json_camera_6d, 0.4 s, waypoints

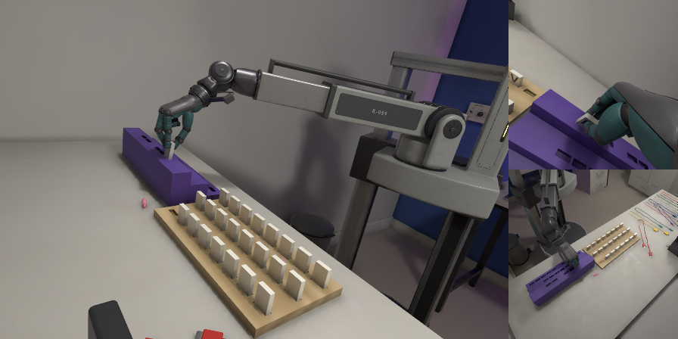R -216 -66 845, -25 96 17, -75 -8 -65, 5, tips 15 37 121, 23 57 122, 6 57 122, -8 28 64, -17 30 56. Base. Camera 1200, 17 -93 -33
{"arm": {"position": [-0.216, -0.066, 0.845], "rotation": [0.610, 0.285, -0.740, -0.754, -0.081, -0.652], "gripper": 0.005, "thumb": [0.015, 0.037, 0.121], "index": [0.023, 0.057, 0.122], "middle": [0.006, 0.057, 0.122], "ring": [-0.008, 0.028, 0.064], "little": [-0.017, 0.030, 0.056]}, "base": [0.000, 0.000, 0.000]}

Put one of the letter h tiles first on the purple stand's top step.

{"arm": {"position": [-0.218, -0.060, 0.841], "rotation": [0.596, 0.353, -0.721, -0.774, 0.014, -0.633], "gripper": 0.000, "thumb": [0.015, 0.053, 0.115], "index": [0.022, 0.050, 0.120], "middle": [0.005, 0.048, 0.118], "ring": [-0.008, 0.028, 0.063], "little": [-0.016, 0.030, 0.057]}, "base": [0.000, 0.000, 0.000]}
